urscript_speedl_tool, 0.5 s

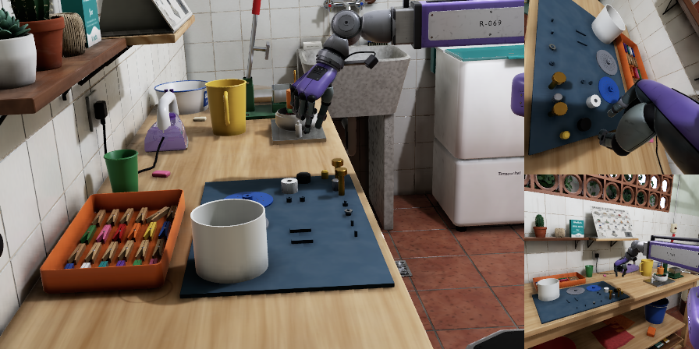R 93 375 1442, -11 98 16, -67 4 -74, 10, tips 15 27 122, 15 68 123, 6 36 87, -9 32 78, -18 33 70. Base. Camera 513, -2 32 95, 100 6 0

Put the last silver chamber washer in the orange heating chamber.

speedl(in_tool([0.193, 0.134, 0.010, -0.05, -0.04, -0.35]), a=5)
rq_move(226)
set_thumb([0.000, 0.000, 0.000])
set_index([0.000, 0.000, 0.000])
set_middle([0.000, 0.000, 0.000])
set_ring([0.000, 0.000, 0.000])
set_little([0.000, 0.000, 0.000])
set_base([0.000, 0.000, 0.000])
